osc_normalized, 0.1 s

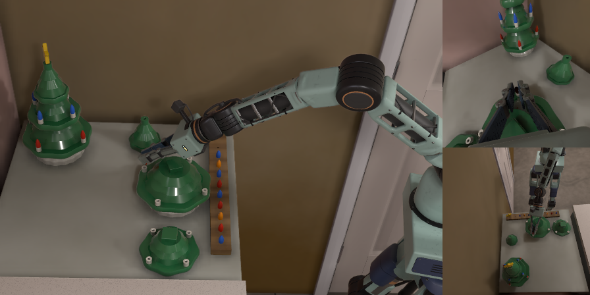R 778 -24 115, 75 -6 -66, -8 -100 0, 12. Camera 434 1155 1269, 9 -73 -67, -98 -18 6

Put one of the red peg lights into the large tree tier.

[0.004, 0.002, -0.003, 0.000, 0.000, 0.000, 0.99]
